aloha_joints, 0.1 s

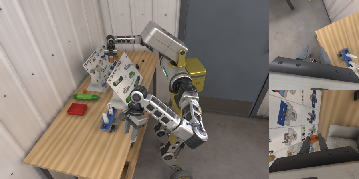R joints 82 75 -72 82 -102 95 99, 453 -521 1029, 11 -14 -98, -99 6 -12, 27. L joints 102 78 -65 108 -93 115 -124, 385 424 1182, 28 17 -95, 50 -87 -1, 37. Torso joints 437. Base. Camera 388 966 1883, -6 -77 -63, -99 14 -7
[1.776, 1.367, -1.127, 1.893, -1.629, 2.007, -2.166, 0.34, 1.434, 1.303, -1.249, 1.426, -1.784, 1.660, 1.734, 0.25, 0.437, 0.000, 0.000, 0.000]

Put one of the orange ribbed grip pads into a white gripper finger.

[1.777, 1.366, -1.126, 1.891, -1.629, 2.008, -2.166, 0.34, 1.447, 1.267, -1.242, 1.499, -1.790, 1.637, 1.686, 0.00, 0.436, 0.000, 0.000, 0.000]
